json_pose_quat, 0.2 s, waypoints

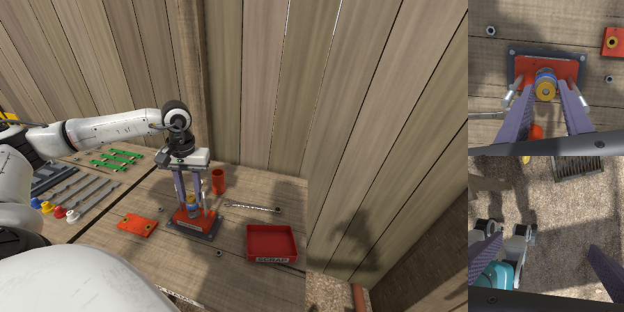R 300 -270 362, 0 0 -100, 0 -100 0, 128. L 367 416 121, 0 0 -100, -56 83 0, 36. Base. Camera 138 56 544, 64 53 -56, 64 -77 0
{"right": {"position": [0.300, -0.270, 0.362], "rotation": [0.001, -1.000, 0.001, 0.000], "gripper": 0.128}, "left": {"position": [0.367, 0.416, 0.121], "rotation": [0.002, 0.294, -0.956, 0.000], "gripper": 0.036}, "base": [0.000, 0.000, 0.000]}

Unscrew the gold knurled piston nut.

{"left": {"position": [0.368, 0.416, 0.121], "rotation": [0.000, 0.050, -0.999, 0.004]}, "base": [-0.001, 0.000, 0.000]}
